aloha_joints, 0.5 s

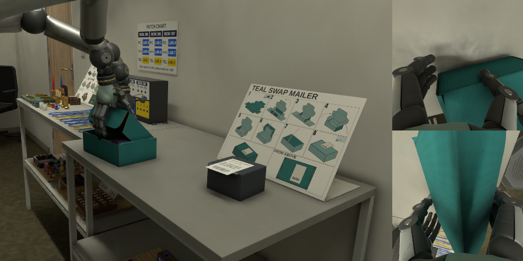R joints 113 4 -122 91 -58 10 -7, 584 2 113, 21 1 -98, -98 -6 -21, 108, tips 0 -66 145, 23 60 147, 0 60 148, -23 60 148. L joints 100 12 -127 62 -48 29 -129, 685 80 58, 7 -23 -97, -16 -96 21, 88, tips 0 54 144, 23 -51 147, 0 -51 147, -23 -51 147. Torso joints 750. Base. Camera 19 -1036 367, 65 72 -22, 75 -66 4
[1.754, 0.203, -2.217, 1.090, -0.836, 0.499, -2.249, 0.70, 0.000, 0.054, 0.144, 0.023, -0.051, 0.147, 0.000, -0.051, 0.147, -0.023, -0.051, 0.147, 1.968, 0.078, -2.133, 1.582, -1.006, 0.172, -0.127, 0.86, 0.000, -0.066, 0.145, 0.023, 0.060, 0.147, 0.000, 0.060, 0.148, -0.023, 0.060, 0.148, 0.750, 0.000, 0.000, 0.000]

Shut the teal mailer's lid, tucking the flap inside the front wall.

[1.756, 0.203, -2.218, 1.093, -0.834, 0.501, -2.256, 0.72, 0.000, 0.057, 0.145, 0.023, -0.051, 0.147, 0.000, -0.051, 0.147, -0.023, -0.052, 0.147, 2.039, 0.118, -2.088, 1.715, -1.037, 0.201, -0.041, 0.87, 0.000, -0.066, 0.145, 0.023, 0.062, 0.147, 0.000, 0.062, 0.147, -0.023, 0.062, 0.147, 0.750, 0.000, 0.000, 0.000]
